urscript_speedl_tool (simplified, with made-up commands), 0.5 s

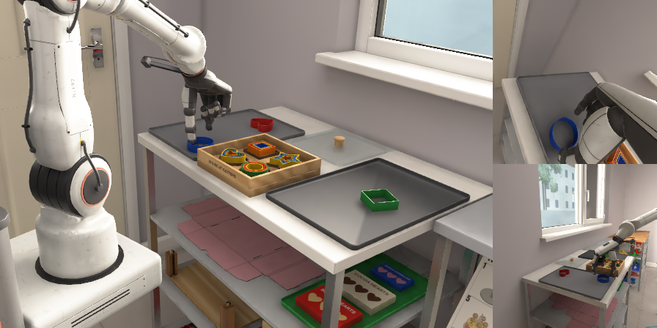R -111 481 1364, 0 100 1, 36 -1 93, 56, tips 22 14 177, 21 119 178, 9 62 105, -14 58 93, -30 55 84. Base. Camera 1391, 1 39 92, 100 -3 0

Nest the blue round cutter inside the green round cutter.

speedl(in_tool([0.001, -0.003, 0.043, 0.00, 0.00, -0.02]), a=5)
rq_move(151)
set_thumb([0.000, 0.000, 0.000])
set_index([0.000, 0.000, 0.000])
set_middle([0.000, 0.000, 0.000])
set_ring([0.000, 0.000, 0.000])
set_little([0.000, 0.000, 0.000])
set_base([0.000, 0.000, 0.000])
